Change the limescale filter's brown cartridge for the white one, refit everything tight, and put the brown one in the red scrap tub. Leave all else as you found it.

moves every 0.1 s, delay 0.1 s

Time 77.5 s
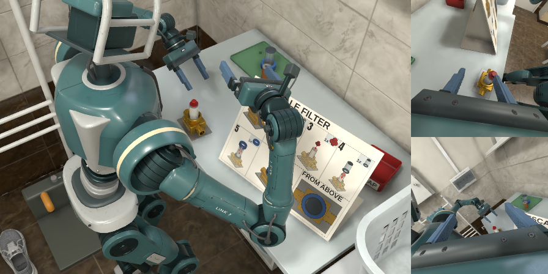C550 R523672450469512595591532526110e538740383 L496747516552568448429500429064e398708573

L538500542500483499500
L539502542500483499500e520502503
L538503542500483500500
L538504542500483500500
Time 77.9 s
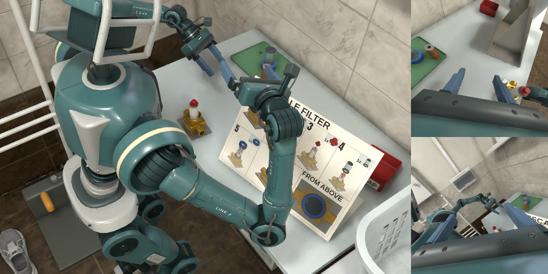C550 R523672450470512595591532525110e538740383 L512748534563568462449500414064e405710574

L539506541500483499500
L539506541500484499500
L538507540500485500500
L539508540500485500500
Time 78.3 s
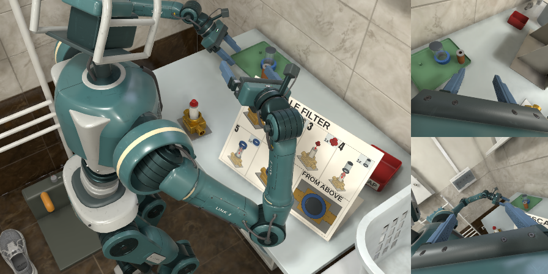C550 R523672450470512595591532525110e538740383 L529750551570568478470500405064e415712574

L539510539500486500500
L540512538500487500500
L537513534501489499500
L534514529501491499500
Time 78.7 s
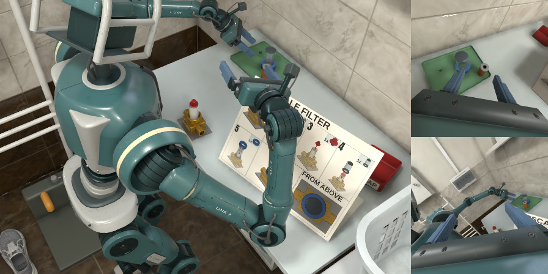C550 R523672450470512595591532525110e538740383 L545754568573568492490499401064e430716572

L528513523501494500500
L520510516500497500500
L512506509
L505503504501499500500
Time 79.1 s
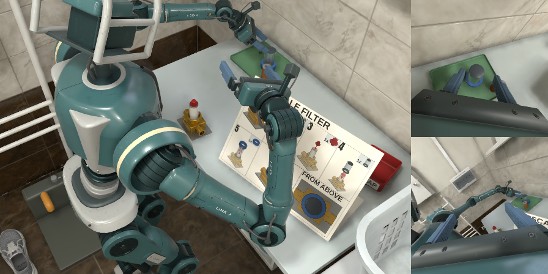C550 R523672450470512595591532525110e538740383 L557759578573568499499499400064e442718568

hold
hold
L500501500
hold
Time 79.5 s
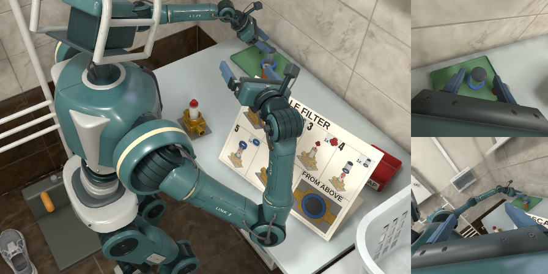C550 R523672450470512595591532526110e538740383 L559760579573568500499500400064e444718568

hold
hold
L504506500
L508514500
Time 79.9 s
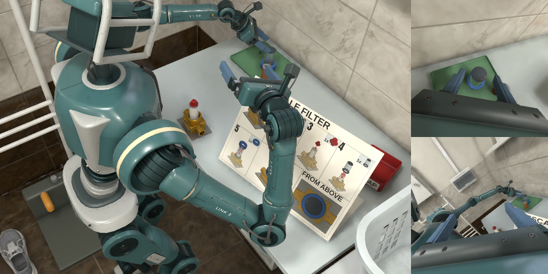C550 R523672450469512595591532526110e538740383 L559760579573568500499500400064e444718568

L512521499
L513524500
L513524500
L511521500
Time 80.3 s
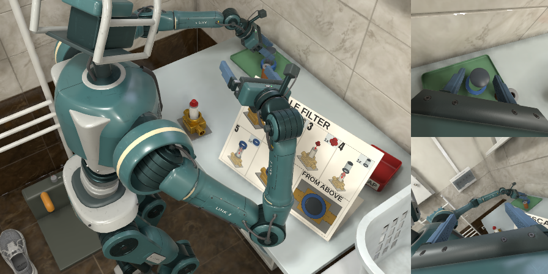C550 R523672450470512595591532526110e538740383 L564769579573568500499500400064e449722564

L509515500
L506511500
L504507500
hold
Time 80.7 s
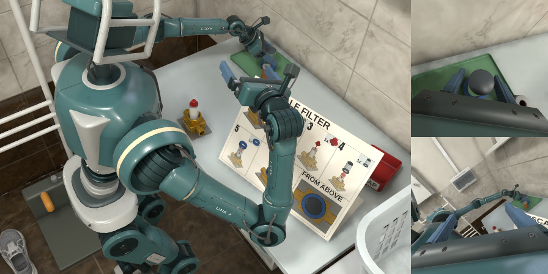C550 R523672450470512595591532526110e538740383 L567775579573568500499500400064e455725560

hold
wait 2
L500500500500500500466
hold
hold
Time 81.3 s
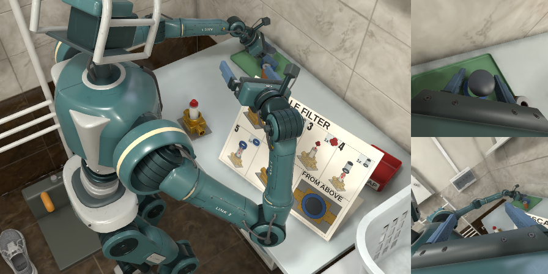C550 R523672450470512595591532526110e538740383 L567776579573568500499501400057e455725560

hold
hold
hold
L500494500
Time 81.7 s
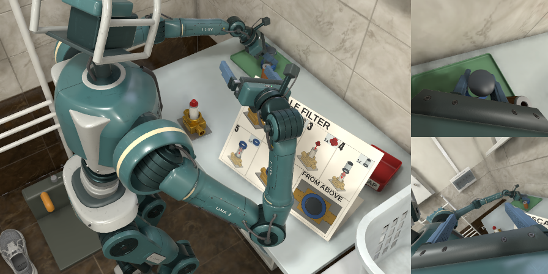C550 R523672450470512595591532526110e538740383 L567776579573568500499501400040e455725560

L500484500
L498471498500501500500
L495459495500503500500
L489451488500507500500e484478516
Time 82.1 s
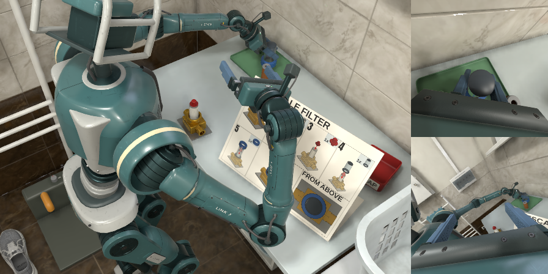C550 R523672450469512595591532526110e538740383 L567767578573568499498501400040e454722561

L482451480500511500500e478479517
L476458472500515500500e475485515
L471465466500519500500e474489513
L468473463500520500500
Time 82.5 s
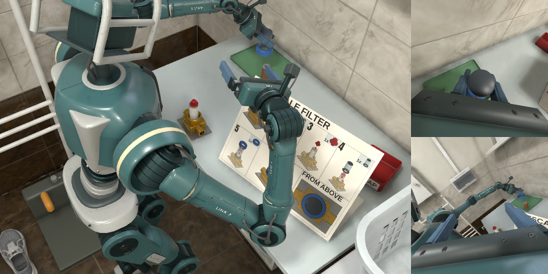C550 R523672450469512595591532526110e538740383 L559748569572568487482501402040e446714568

L466480461500521500500
L466486460499521500500
L464489460499521500500
L463492459500520500500
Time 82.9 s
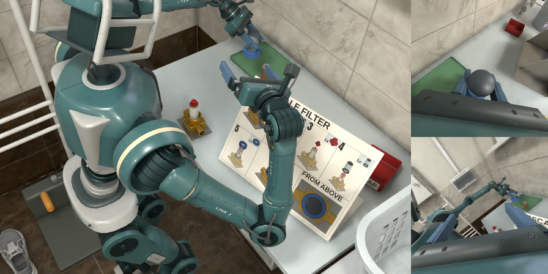C550 R523672450469512595591532526110e538740383 L544740553565568467454501411040e435712572

L461495457500520500500
L459497456500520501500
L458500455500519501500
L461501457500516500500
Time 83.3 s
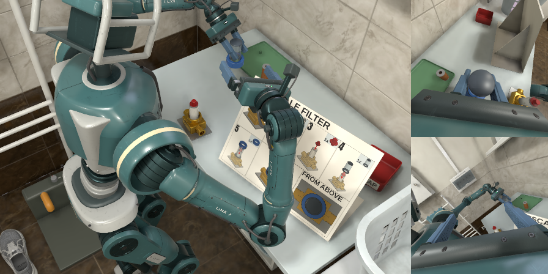C550 R523672450469512595591532526110e538740383 L528738535553568450431501427040e426713574

L464503461500512500500
L471503470500508500500
L480503478499505501500
L489502487
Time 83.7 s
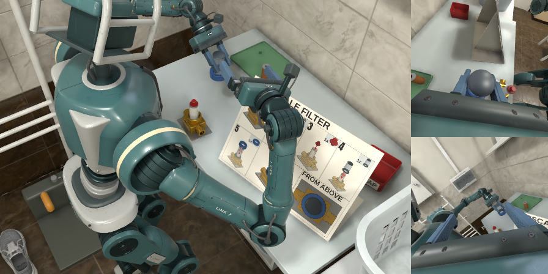C550 R523672450469512595591532526110e538740383 L513739521545568443421501439040e418713574

L496501495500501500500
L499500499
L500500500
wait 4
L494500493
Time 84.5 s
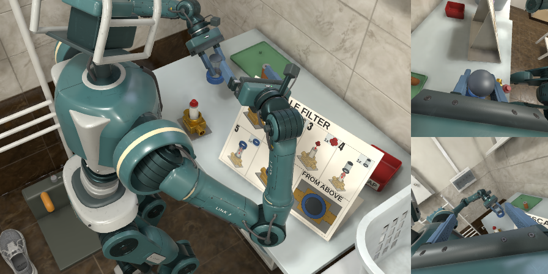C550 R523672450469512595591532526110e538740383 L512739518544568442420501440040e417713574

L488500485e492495501
L482500480
L480500477
L479501475
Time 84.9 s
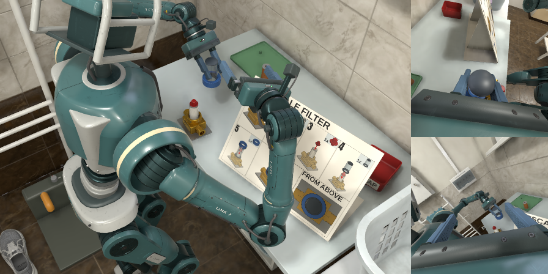C550 R523672450469512595591532526110e538740383 L507739513545568442420501440040e414712574

L479502475
L480504476
L481508477
L486513483
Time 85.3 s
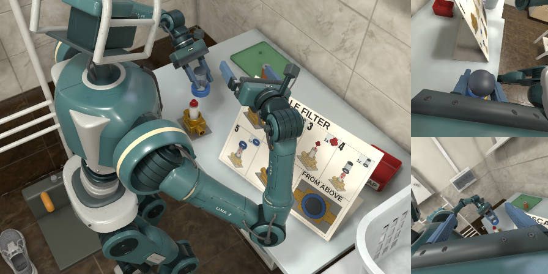C550 R523672450469512595591532526110e538740383 L498740503545568442420501440040e410711574

L491517489
L496517495
L499515499
L500514501
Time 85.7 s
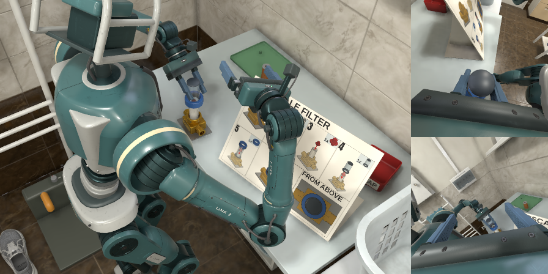C550 R523672450469512595591532526110e538740383 L494746497545568441420500440040e408713574

L500514501
L500517500
L501521500
L501522501
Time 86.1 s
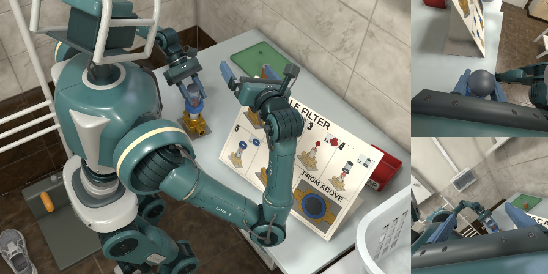C550 R523672450469512595591532526110e538740383 L494752497545568441420500440040e408716573

L500520501
L500516500
L500511500
L500508500
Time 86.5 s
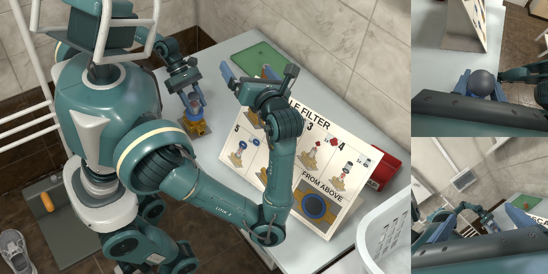C550 R523672450470512595591532526110e538740383 L494761497545568441420500440040e408719572

L500507501
L501506502
hold
hold
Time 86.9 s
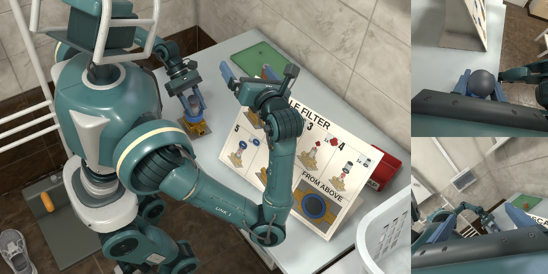C550 R523672450470512595591532526110e538740383 L494763497544567441420500440040e407720572

hold
hold
L500500500500500500500
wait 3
L500500500500500500535
hold
hold
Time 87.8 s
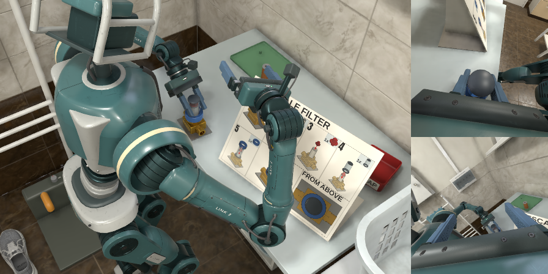C550 R523672450469512595591532526110e538740383 L494763497544567441420500440046e407720572

hold
hold
hold
L500501501502500501500
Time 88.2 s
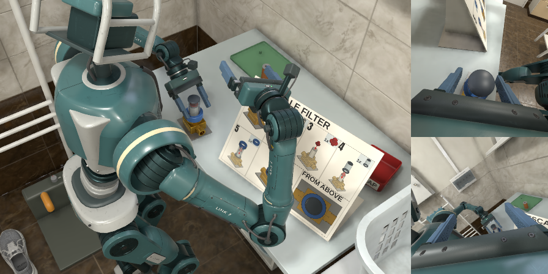C550 R523672450469512595591532526110e538740383 L494763497544567441420500440075e407720572

L500502502505499503500
L499503503508498507500
L498503503511497512500
L497502504513494515500
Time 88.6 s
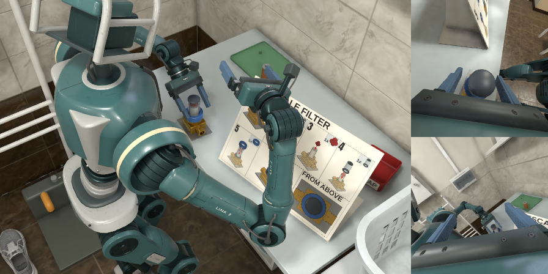C550 R523672450470512595591532526110e538740383 L494764498541573446421500439075e410720572

L496501504514490518500
L496501504513483521500
L496501505511475522500
L496501505509467522500
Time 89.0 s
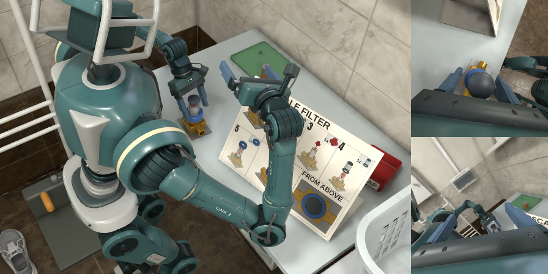C550 R523672450470512595591532525110e538740383 L492765500526591467432493427075e425720572

L495502504508458521500
L496502503506453517500e532499490
L497502503504450513500
L498502503503449510500
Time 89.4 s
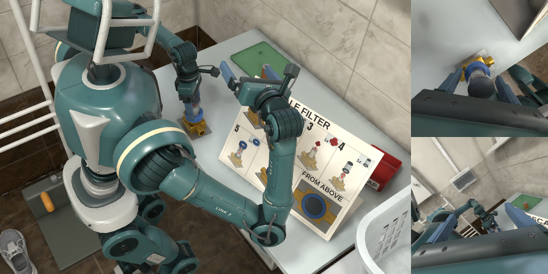C550 R523672450470512595591532525110e538740383 L490765501510599488485490402075e441721568

L498503501502449508500
L499503501502448505500
L499503501501448503500
L499503501501448502500e503506497
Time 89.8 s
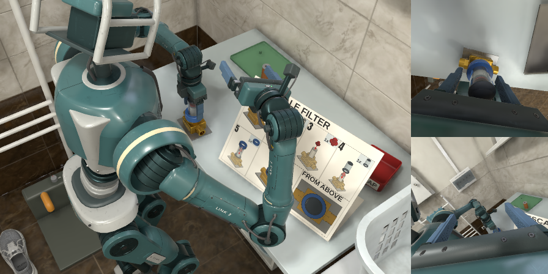C550 R523672450470512595591532525110e538740383 L490766502503600498557497418075e446723565

L500504501500448502500e503497500
L500505500500450501500e502498500
L500504500500454500500e500504498
L500504500500462500500e499508498
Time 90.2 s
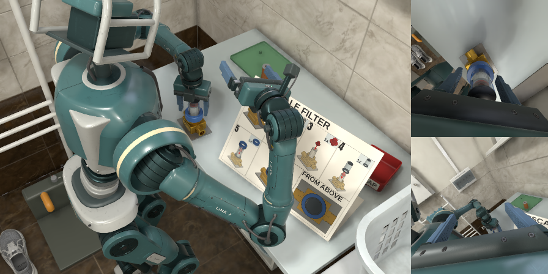C550 R523672450469512595591532526110e538740383 L490768503501600500598499479075e447724565

L500503500499473500500e499505498
L500502500499483500500
L500501500500492500500
hold
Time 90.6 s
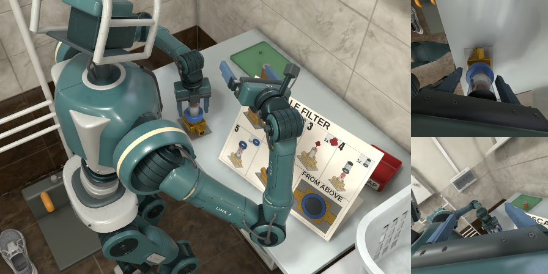C550 R523672450469512595591532526110e538740383 L489769503500600500598500521075e447726564

L500500500500500500500
hold
L500500500
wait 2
L500500500500500500474
hold
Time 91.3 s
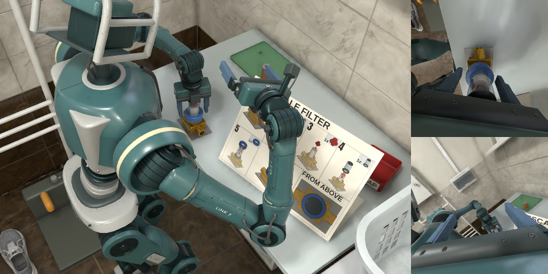C550 R523672450470512595591532526110e538740383 L489770503500600500597500523075e447726564

hold
hold
hold
hold
L499500499500509500500
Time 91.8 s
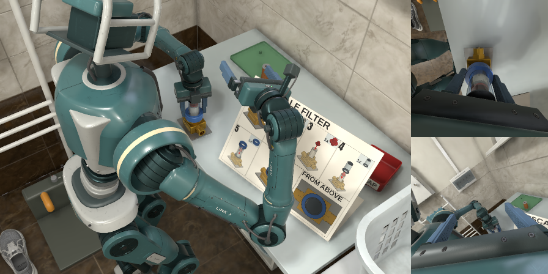C550 R523672450470512595591532526110e538740383 L490770503501600500597499524059e447726564

L499500499501530500500
L499500499501548500500
L499501499501555501500
L498501499501556501500
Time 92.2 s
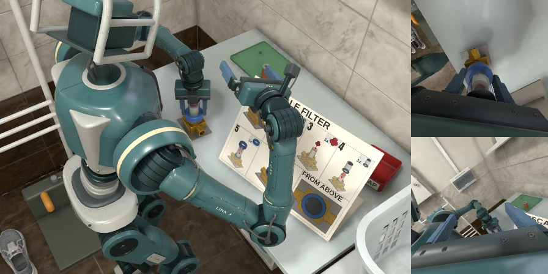C550 R523672450469512595591532526110e538740383 L490770503501600500599499486059e447725564

L498501499501557501500
L497501499501557501500
L497501500501558501500
L496501500502557502500e503488502
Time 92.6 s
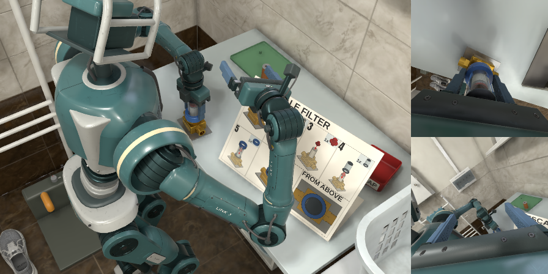C550 R523672450470512595591532526110e538740383 L490770503502600499557499418059e448721565

L496501500502557502500e504489501
L497501501503556501500e504490501
L498501501503557501500
L498501502503557501500
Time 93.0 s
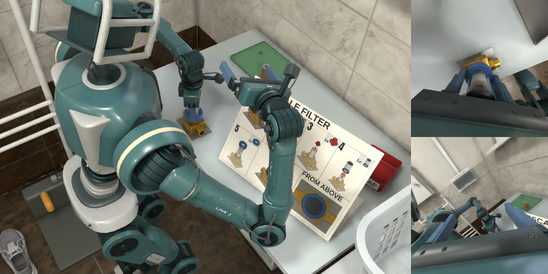C550 R523672450469512595591532526110e538740383 L490770502501600498479499402059e448717566

L498501502503556500500
L498501503503557499500
L499501503503557499500
L499501503503557499500e502489501
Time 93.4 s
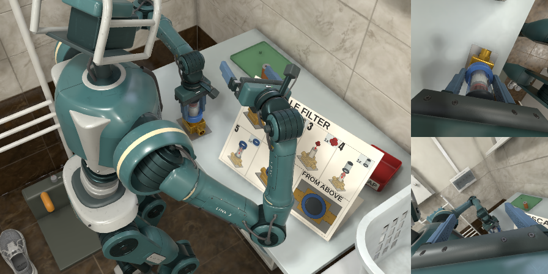C550 R523672450469512595591532526110e538740383 L490770502500600498414499449059e449714567

L500501503502557499500
L500501502502556499500
L500501502501556499500
L500501501501557499500
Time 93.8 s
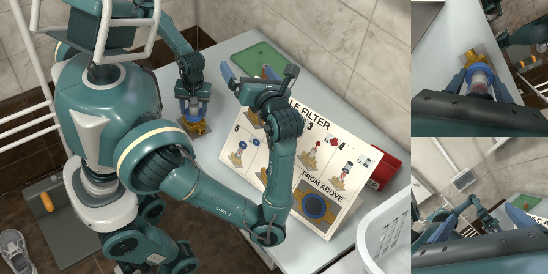C550 R523672450470512595591532526110e538740383 L489770502499600500404499528059e450710567

L501501501501557499500
L501501501500557500500
L501501500501556500500e502491500
L502501500501555500500
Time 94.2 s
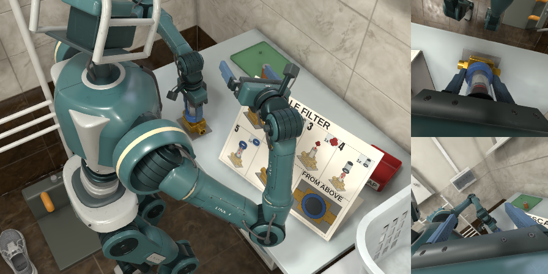C550 R522672450469512595591532526110e538740383 L489770503500600500457500590059e450708567

L502501499501556500500
L502500499501557500500
L501500498502556500500
L501499498501547499500
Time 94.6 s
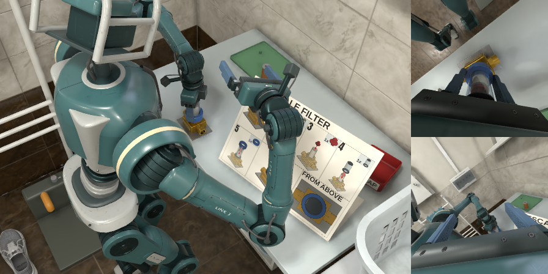C550 R523672450469512595591532526110e538740383 L489770503500600499536501593059e450705567

L500500498501527499500
L500500497
L500500497500502499500
hold
